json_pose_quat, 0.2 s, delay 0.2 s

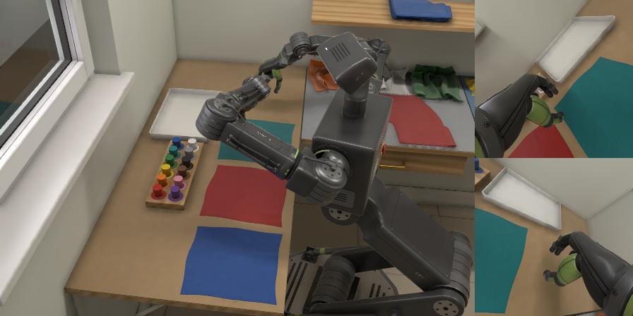R 395 -366 117, 1 0 -100, 100 -7 1, 43, tips 15 18 124, 24 76 125, 7 76 125, -10 40 66, -22 39 59. L 427 -95 99, -2 -3 -100, -100 7 2, 41, tips 15 -19 124, 24 -75 125, 7 -75 125, -10 -40 66, -21 -39 60. Base. Camera -163 1258 1141, 31 -72 -62, -92 -38 -1
{"right": {"position": [0.395, -0.366, 0.117], "rotation": [0.002, 0.731, 0.683, 0.005], "gripper": 0.043, "thumb": [0.015, 0.018, 0.124], "index": [0.024, 0.076, 0.125], "middle": [0.007, 0.076, 0.125], "ring": [-0.010, 0.040, 0.066], "little": [-0.022, 0.039, 0.059]}, "left": {"position": [0.427, -0.095, 0.099], "rotation": [0.016, 0.683, -0.730, 0.005], "gripper": 0.041, "thumb": [0.015, -0.019, 0.124], "index": [0.024, -0.075, 0.125], "middle": [0.007, -0.075, 0.125], "ring": [-0.010, -0.040, 0.066], "little": [-0.021, -0.039, 0.060]}, "base": [0.000, 0.000, 0.000]}

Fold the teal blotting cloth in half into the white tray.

{"right": {"position": [0.395, -0.336, 0.085], "rotation": [-0.005, 0.690, 0.724, 0.008], "gripper": 0.042, "thumb": [0.015, 0.019, 0.124], "index": [0.024, 0.075, 0.125], "ring": [-0.010, 0.041, 0.065], "little": [-0.021, 0.039, 0.059]}, "left": {"position": [0.391, -0.093, 0.075], "rotation": [0.016, 0.723, -0.691, 0.005], "middle": [0.007, -0.076, 0.125], "little": [-0.021, -0.039, 0.059]}}
